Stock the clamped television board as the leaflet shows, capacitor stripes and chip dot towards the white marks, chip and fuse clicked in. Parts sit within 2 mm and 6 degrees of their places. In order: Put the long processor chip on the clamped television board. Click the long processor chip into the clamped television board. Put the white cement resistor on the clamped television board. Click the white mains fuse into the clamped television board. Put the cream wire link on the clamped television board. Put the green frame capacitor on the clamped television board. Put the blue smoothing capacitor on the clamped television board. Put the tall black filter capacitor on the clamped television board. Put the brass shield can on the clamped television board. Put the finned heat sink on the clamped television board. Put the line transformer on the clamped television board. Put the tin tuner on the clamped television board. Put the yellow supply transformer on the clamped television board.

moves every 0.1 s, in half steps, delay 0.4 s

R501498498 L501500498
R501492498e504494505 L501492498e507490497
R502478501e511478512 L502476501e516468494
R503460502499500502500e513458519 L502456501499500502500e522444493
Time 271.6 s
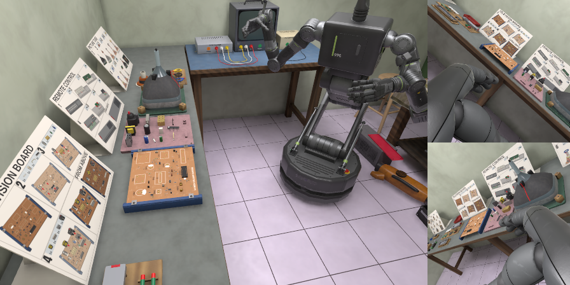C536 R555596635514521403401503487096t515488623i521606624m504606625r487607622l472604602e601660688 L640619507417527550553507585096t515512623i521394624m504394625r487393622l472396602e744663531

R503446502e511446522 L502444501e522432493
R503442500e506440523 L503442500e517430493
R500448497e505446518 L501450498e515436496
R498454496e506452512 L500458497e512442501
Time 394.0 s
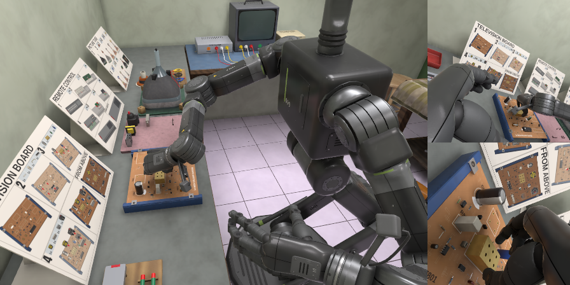C536 R452655422490581558401499485024t515520624i515574626m506544572r490539562l478540557e487608478 L523600331476526593597507523096t515512623i521394624m504394625r487393622l472396602e613635325

R429498594504500501500e502482567
R429500594504500501500e504484564
R429498594504500501500e506484558
R429500594e508486555
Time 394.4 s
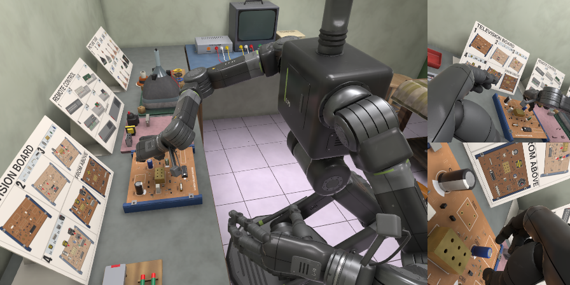C536 R441651436490580560401499485024t515520624i515574626m506544574r490540565l478540558e485603490 L523600331476527593597507523096t515512623i521394624m504394625r487393622l472396602e613635325

R430498593503498502500e508486547
R435502586503498502500e507488539
R443504577504500501500
R457510558
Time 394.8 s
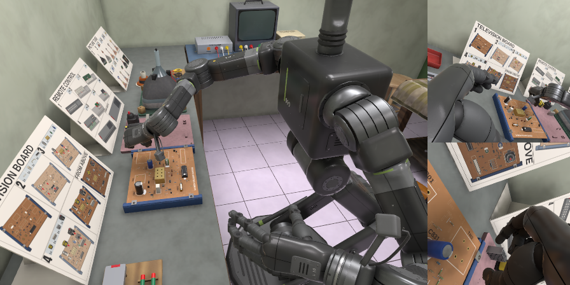C536 R427651456490577563401500485024t515520624i515574626m506544574r490540566l479539559e486600502 L523600331476526593597507523096t515512623i521394624m504394625r487393622l472396602e613635325

R469512544502500501500
R483510525
hold
hold
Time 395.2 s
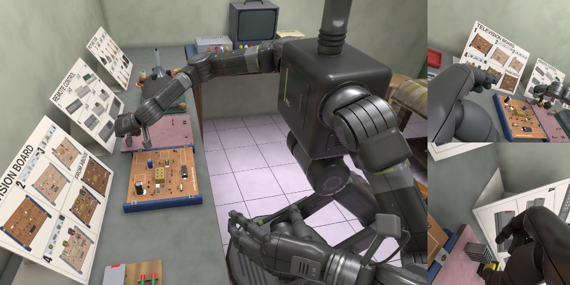C536 R415651470490576564401500485024t515520624i515574626m506544574r490540566l479539559e487598508 L523600331476526593597507523096t515512623i521394624m504394625r487393622l472396602e612635325

hold
hold
hold
R500500500
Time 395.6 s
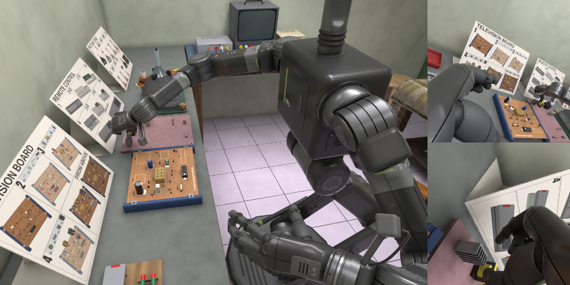C536 R411653476490575565401500485024t515520624i515574626m506544574r490540566l479539559e488599509 L523600331476527593597507523096t515512623i521394624m504394625r487393622l472396602e612635325

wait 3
R502516501t500505500i499493499
R502532504
R502536504
R500522503t500504500i500495500
R500512500t500504500
Rt500504500i500496500
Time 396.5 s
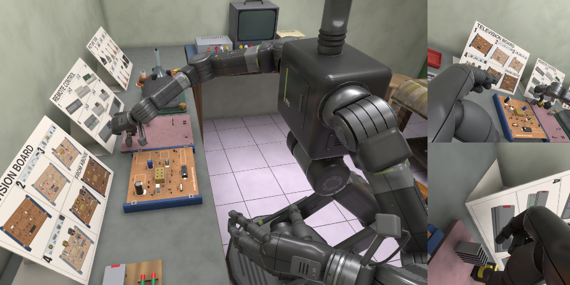C536 R411654476489575565401500485023t515521624i515573626m506544574r490540566l479539559e488599509 L523600331476527593597507523096t515512623i521394624m504394625r487393622l472396602e612635325

R500502503t500504500i501495500
Rt500504500i501495500
R500500503498500499500t500504500i501495500
Rt500504500i500495500
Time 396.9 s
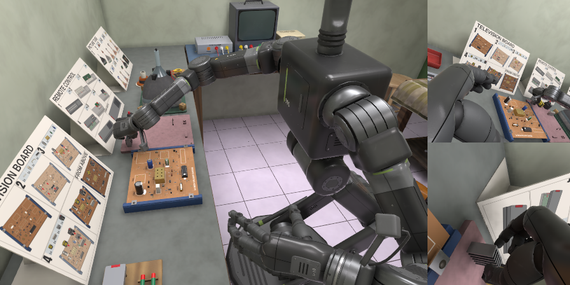C536 R411660476490575565401500485013t515527624i515565625m506544574r490540566l479539559e488602508 L523600331476527593597507523096t515512623i521394624m504394625r487393622l472396602e612635325

Rt500502499i500497499
Rt501506498i501493498m500500497r500500498l500500498
Rr500500497
Rt501508498i501493498m500500497l500500497
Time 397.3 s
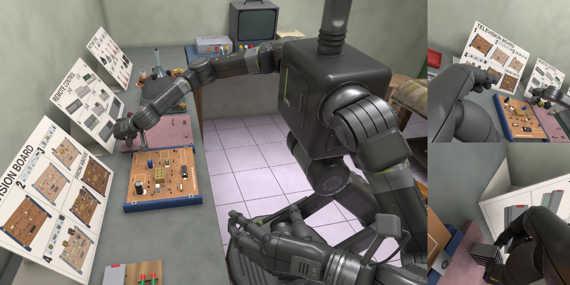C536 R411660476490576565401500484007t515531625i516561626m506544574r490540566l479539559e488602508 L523600331476527593597507523096t515512623i521394624m504394625r487393622l472396602e612635325

Rm500500497r500500497
Rm500500497r500500497l500500498
Rm500500497l500501498
Rm500500497r499501497l500501498
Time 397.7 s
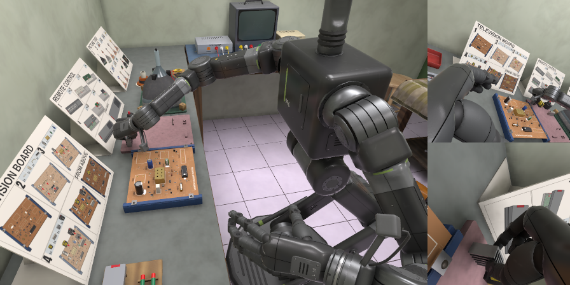C536 R411660476490576565401500484006t515531624i516560626m506544571r491540563l479540557e488602508 L523600331476527593597507523096t515512623i521394624m504394625r487393622l472396602e612635325

R499492502
R500480500m500500497l500501498
R503466500500494500500
R507458497500480500500
R513456499500468500500e514468554
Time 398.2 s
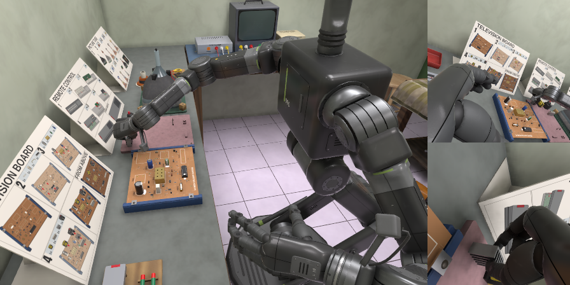C536 R411660476490576565401500484006t515531624i516560626m506544568r490541560l478540554e488602508 L523600331476527593597507523096t515512623i521394624m504394625r487393622l472396602e612635325

R520462497500458500500
R525470496500450500500
R529480491500446500500
R530484492500444500500
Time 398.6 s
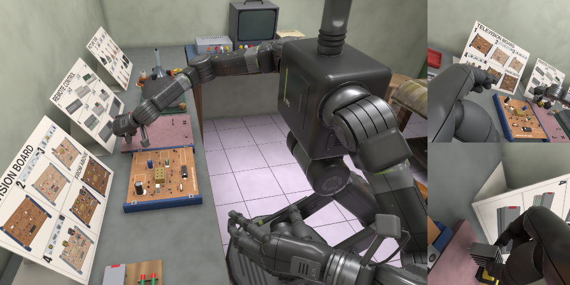C536 R412653475484576564403500476006t515531624i516560626m506544565r490541559l478541553e489598514 L523600331476526593597507523096t515512623i521394624m504394625r487393622l472396602e612635325

R533488491498440499500
R533490491498436499500e543472564
R535492493498434499500
R533494491498432499500
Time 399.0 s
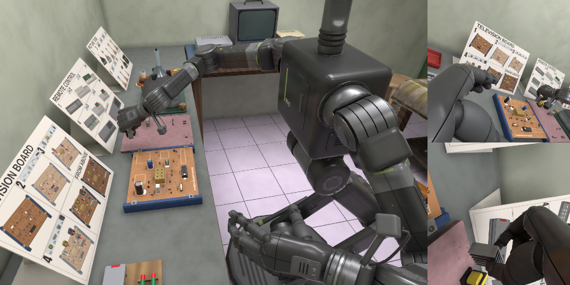C536 R416648473463575555417500444006t515531624i516560626m506544565r490541559l478541553e496594528 L523600331476527593597507523096t515512623i521394624m504394625r487393622l472396602e612635325

R533498491498430499500
R530498492500436500500
R521498495500452500500e508450513
R513498495498466499500e496448499
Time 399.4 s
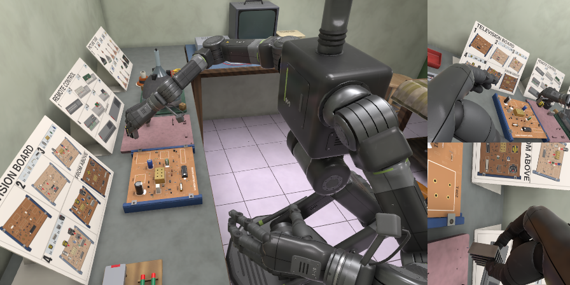C536 R422646471444576533450501414006t515531624i516560626m506544565r490541559l478541553e504588540 L523600331476527593597507523096t515512623i521394624m504394625r487393622l472396602e613635325

R510500497498472499500
R508500499500476500500
R508500499500476500500
R512498496501470498500
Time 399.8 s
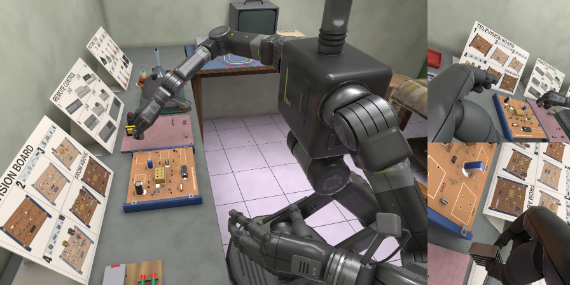C536 R428646468435576509487501401006t515531624i516560626m506544565r490541559l478541553e507579543 L523600332476527593597507523096t515512623i521394624m504394625r487393622l472396602e613635325

R518498495501462498500e520562517
R521500495498456499500
R521500495498450499500
R523498492500440500500
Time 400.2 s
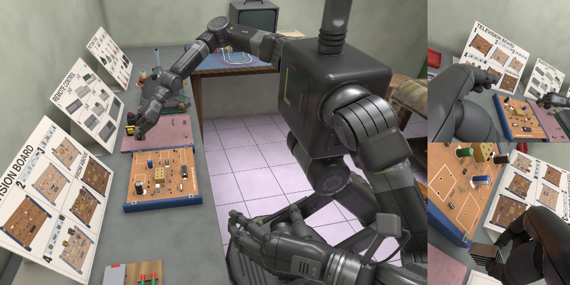C536 R430646467435576497505500400006t515531624i516560626m506544565r490541559l478541553e507576543 L523600331476526593597507523096t515512623i521394624m504394625r487393622l472396602e613635325

R526498487499430502500
R526500487499428502500
R526502487500428500500e461516458
R525502488500430500500e456506452
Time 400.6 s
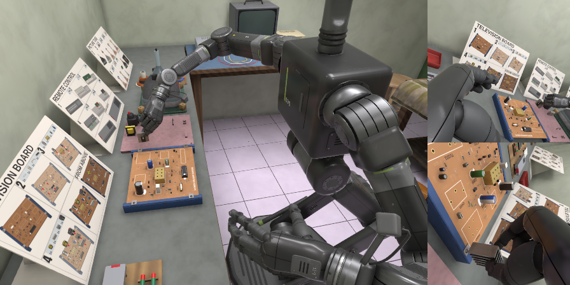C536 R434646465440576477536500407006t515531624i516560626m506544565r490541559l478541553e509587544 L523599332476527593597507523096t515512623i521394624m504394625r487393622l472396602e613635325

R524502487500432500500e455504446
R522504486503436500500e454504441
R521506488503438500500e456506437
R521508488503442500500e459502437
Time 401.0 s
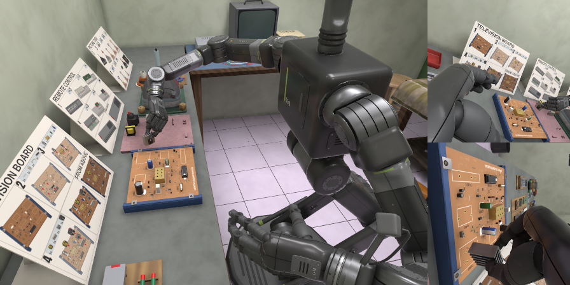C536 R440646462455576453572500430006t515531624i516560626m506544565r490541559l478541553e504591539 L523600332476527593597507523096t515512623i521394624m504394625r487393622l472396602e613635325

R519510487502444501500t500507499i501492498r500501499e462502436
R516512487502448501500e466502437
R514518490502454501500
R510522492502464501500e480518449
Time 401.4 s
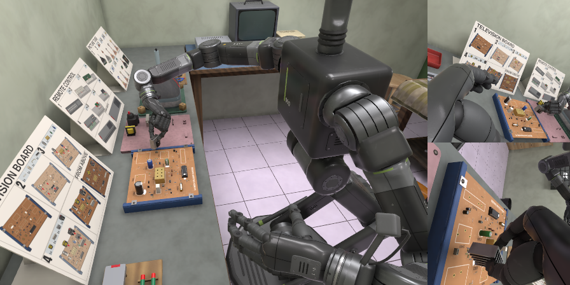C536 R446647459483575436597499474006t515531624i516560626m506544565r490541559l478541553e494593525 L523600331476527593597507523096t515512623i521394624m504394625r487393622l472396602e613635325

R505522496503476500500e493530461
R503514500e498528479
hold
hold
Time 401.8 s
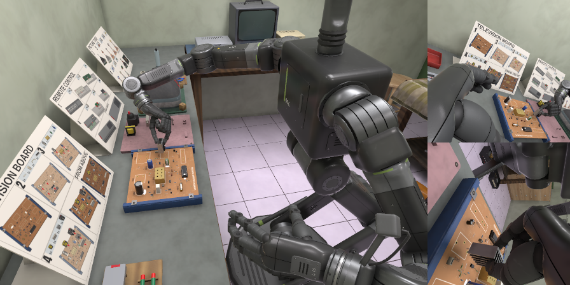C536 R450649456503575434600500505006t515531625i516560626m506544565r490542558l478541553e489593516 L523600331476527593597507523096t515512623i521394624m504394625r487393622l472396602e613635325

hold
hold
R500500503
R501502506499500502500
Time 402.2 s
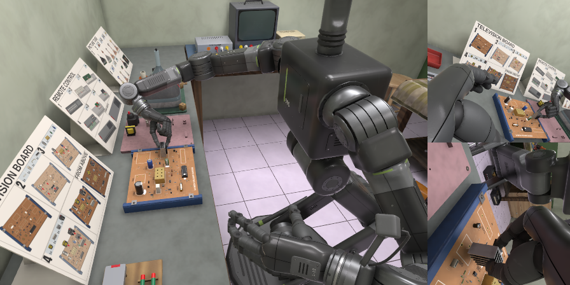C536 R451652456511576436599499516006t515531625i516560626m506544565r490542558l478541553e488598511 L523600331476527593597507523096t515512623i521394624m504394625r487393622l472396602e612635325

R500504510499502502500
R502504511498502503500
R501502508499502502500
R501502506
R499504502e502510497
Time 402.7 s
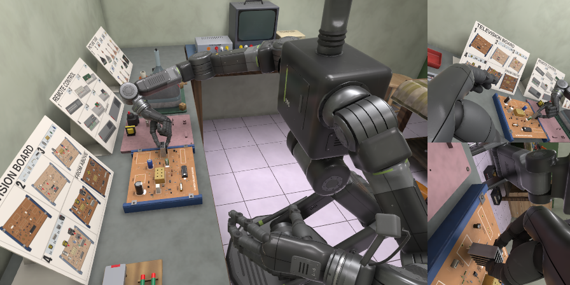C536 R451653456510576436599500516006t515531625i516560626m506544565r490542558l478541553e488598512 L523600331476527593597507523096t515512623i521394624m504394625r487393622l472396602e612635325

R500508500e503516495
R500510500e503516495
R500508503e502512497
Re502508497
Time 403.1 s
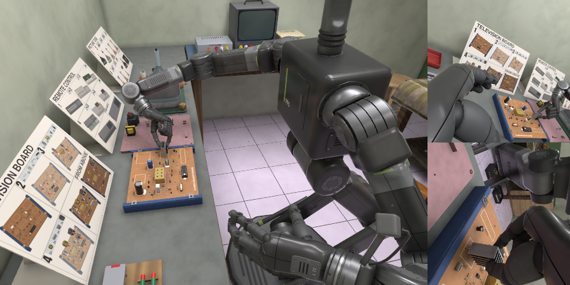C536 R451653458509576435599501514006t515531625i516560626m506544565r490542558l478541553e489599513 L523600331476527593597507523096t515512623i521394624m504394625r487393622l472396602e612635325

R500500500
hold
hold
hold
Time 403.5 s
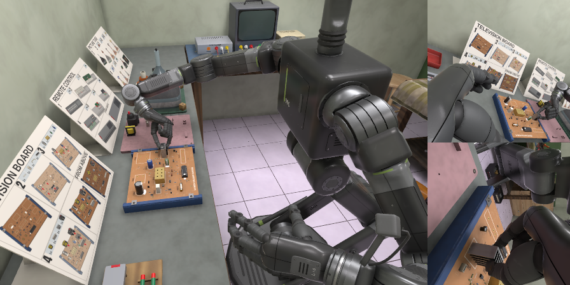C536 R451655458509576435599501514006t515531625i516560626m506544565r490542558l478541553e490601512 L523600331476527593597507523096t515512623i521394624m504394625r487393622l472396602e612635325

Rt500504499i500497499
R500498503t500499500i500499500
Ri500501500
R499496502t500498500i500502500
Rt500498500i500502500
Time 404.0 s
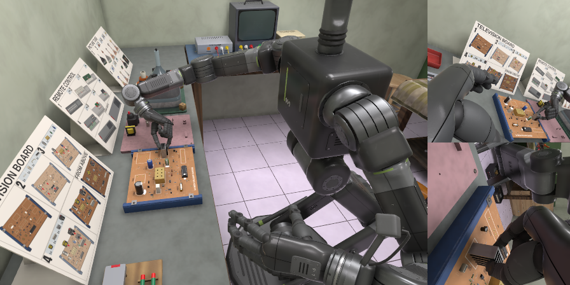C536 R451655457509576435599501514006t515531625i516560626m506544565r490542558l478541553e490602512 L523600331476527593597507523096t515512623i521394624m504394625r487393622l472396602e613635325

Rt500497500i499503500
R500496500t500493500i499508500m500500502r500499502l500499502
R500492500t501489500i500513500r500497503l501498503
R502480501t501485499i500517499m500497505r500499506l500499502
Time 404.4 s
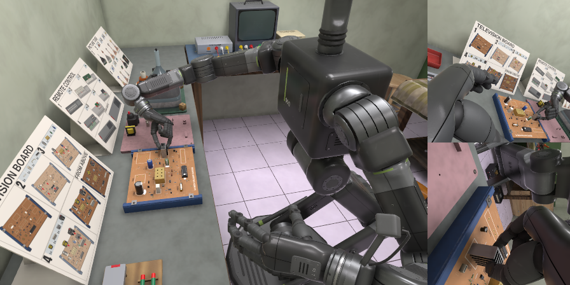C536 R451655458509576435599501514010t514529625i516562626m506544565r490542558l478541553e490601512 L523600331476527593597507523096t515512623i521394624m504394625r487393622l472396602e613635325

R498470506500502500500t501483499i500518499m500498505l501498503
R486470524500516500500m500500506l501499503
R471478545500532500500t500493500i500507500r500500502
R458488563498546499500t500498500m500501503r500500502l500500502
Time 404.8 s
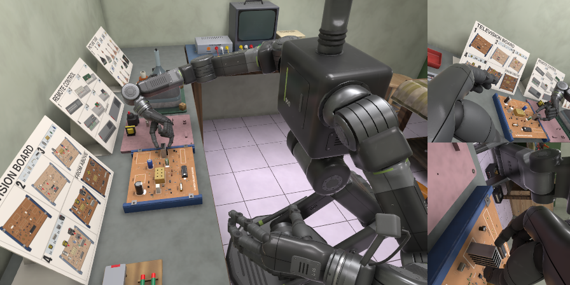C536 R451654457509576435599501514023t515520625i515572626m506544567r490540560l478540555e490601512 L523600331476527593597507523096t515512623i521394624m504394625r487393622l472396602e613635325

R451494573498554499500
R444498583498562499500r500500501l500500501e526494553
R440500585500564500500e529494550
R438500588500566500500e527492546
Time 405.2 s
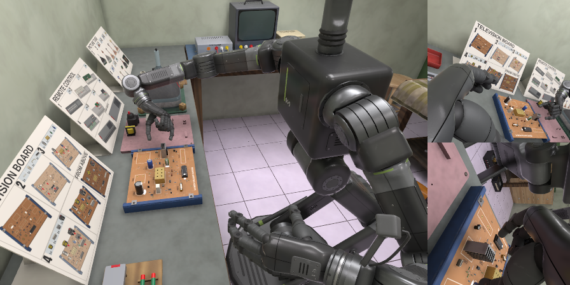C536 R446649465496576435600501496045t515506624i515587625m506543574r490540565l479539558e492599519 L523600331476527593597507523096t515512623i521394624m504394625r487393622l472396602e613635325

R437500586500566500500
R436500587500568500500
R437500583499566502500
R437500583499566502500
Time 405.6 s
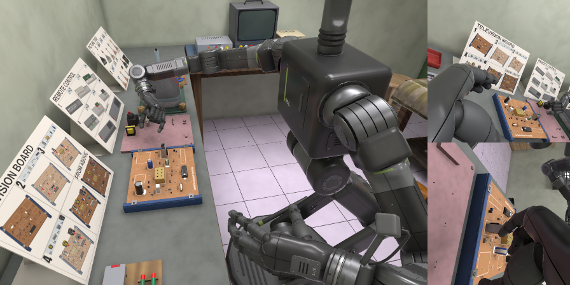C536 R434649480473576441591500459044t515506624i515587625m506543574r490540566l478539559e496598527 L523600332476527593597507523096t515512623i521394624m504394625r487393622l472396602e612635325

R438502581500564500500
R442502572500558500500
R449504562499552502500
R460510550499542502500
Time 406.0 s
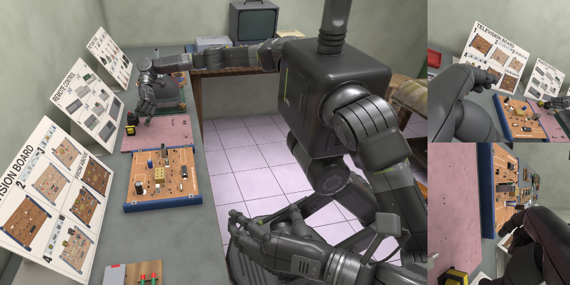C536 R419649500446576462557500418044t515506624i515587625m506543574r490540566l478539559e502598535 L523600332476527593597507523096t515512623i521394624m504394625r487393622l472396602e613635325

R470512535502530501500e502498501
R483508517502516501500e497496500
hold
hold
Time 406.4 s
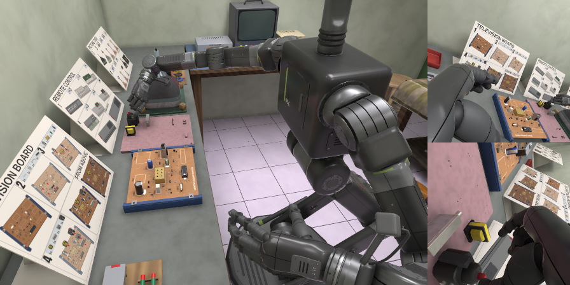C536 R408650514436575484524499403044t515506624i515587625m506543574r490540566l478539559e504599536 L523600332476527593597507523096t515512623i521394624m504394625r487393622l472396602e613635325

hold
R500500500
hold
hold
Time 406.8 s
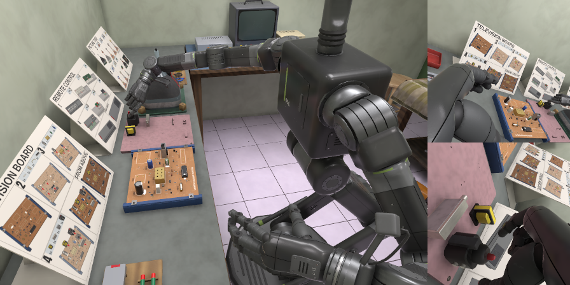C536 R406651517435575489517500401044t515506624i515587625m506543574r490540566l478539559e504598536 L523600332476527593597507523096t515512623i521394624m504394625r487393622l472396602e612635325

hold
hold
R500498497
R498498496
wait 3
R504524501500502500500t500505500i500494500
R508546503
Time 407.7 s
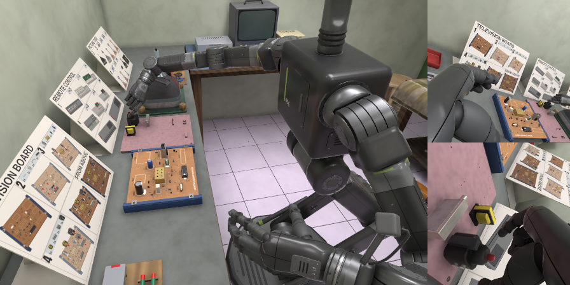C536 R406651517435575489517500401044t515506624i515587625m506543574r490540566l478539559e503598536 L523600332476527593597507523096t515512623i521394624m504394625r487393622l472396602e613635325

R508550503t500505500
R502534501t500505500i500495500
R500518500i500495500
R500508500t500504500i500495500
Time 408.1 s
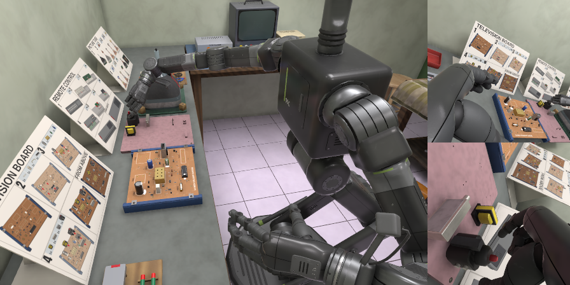C536 R406656517435575489516500401039t515509624i515583625m506543574r490540566l478539559e504601535 L523600332476527593597507523096t515512623i521394624m504394625r487393622l472396602e613635325

Rt500503500i500495500
Rt500504500i500495500
Rt500504500i500495500
Rt500504500i500501500
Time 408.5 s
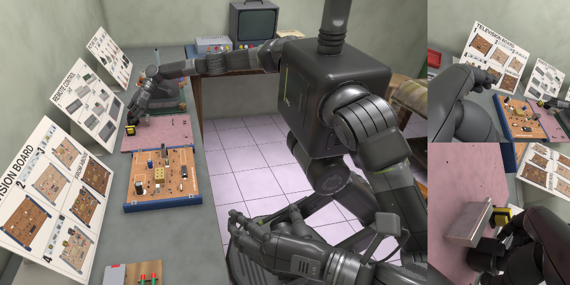C536 R407661517435575489516500401032t515514624i515578625m506543574r490540566l478539559e503603534 L523600332476527593597507523096t515512623i521394624m504394625r487393622l472396602e613635325

Rt500503500i500496500
Rt500507499i501492498m500500497r500500498l500501498
Rt500509499i501488498r500500497l501501497
Rm500500497
Rt501510499m500500497r500500497l501501498
Rm500500497r500500497l501501498
Rm500500497l500500498
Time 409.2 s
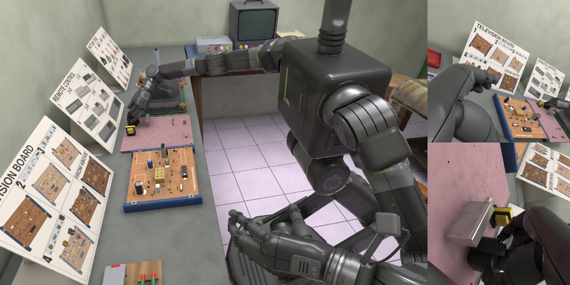C536 R407661517435575489516500401026t515517624i515574625m507543572r490540564l479539557e503603533 L523600332476527593597507523096t515512623i521394624m504394625r487393622l472396602e612635325

Ri501489498m500500497r500500497l500500498
hold
Rm500500497r500501497l500501498
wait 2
R502486501m500501498r500501498l500501499
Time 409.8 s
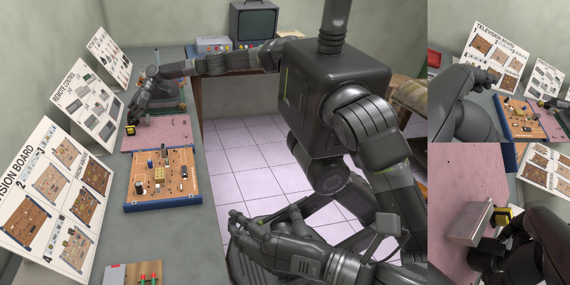C536 R407661517435575489516500401026t515518624i515574625m507543566r490541559l479540553e503603534 L523600332476527593597507523096t515512623i521394624m504394625r487393622l472396602e612635325

R502470501501502498500
R501448496500508500500
R506434485500516500500
R514436466500526500500t499511498m500501499r499501499e547464558
R521444446500536500500e547456555
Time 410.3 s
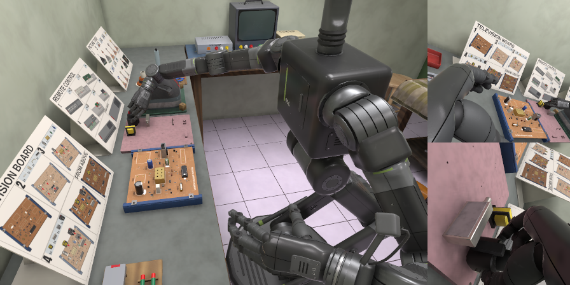C536 R407659517435576490516500401027t516517625i515574625m507544564r490542557l478542551e504602535 L523600332476527593597507523096t515512623i521394624m504394625r487393622l472396602e613635325

R522460437498538499500e535454541
R520476443498532499500e517458524
R518490449500528500500e508468513
R516492453499528502500e503470507
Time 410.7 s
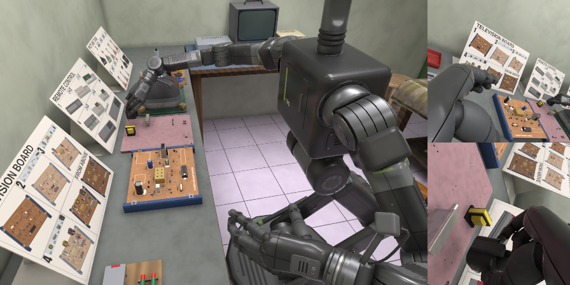C536 R409647512435576502499501400027t516517624i515574625m507545563r490543556l478542551e512595545 L523599332476527593597507523096t515512623i521394624m504394625r487393622l472396602e612635325

R517494451497528500500e493474500
R516496453498528499500e491486496
R517498451500528500500
R514498452500528500500t498510498
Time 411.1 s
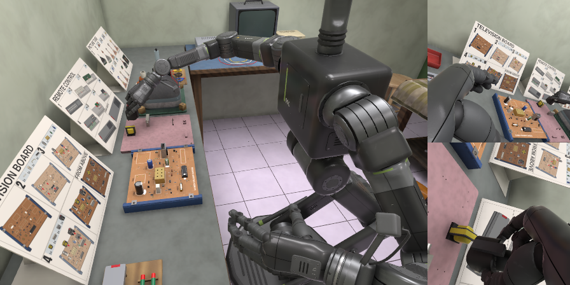C536 R412645503436576514480501402027t516517624i515574625m507545562r489543556l478542551e515589549 L523599332476527593597507523096t515512623i521394624m504394625r487393622l472396602e612635325

R513496453500528500500
R514496449500532500500e482538477
R522498427500546500500
R529500403500560500500
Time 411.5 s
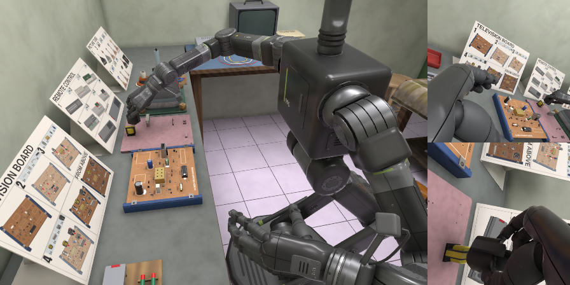C536 R416644493441576527459501409027t516517624i515574625m507545562r489543556l478542551e513587547 L523600332476527593597507523096t515512623i521394624m504394625r487393622l472396602e612635325

R533496387502570501500
R533496387502570501500
R533502394502568501500e423538356
R532510403503562500500e435522352
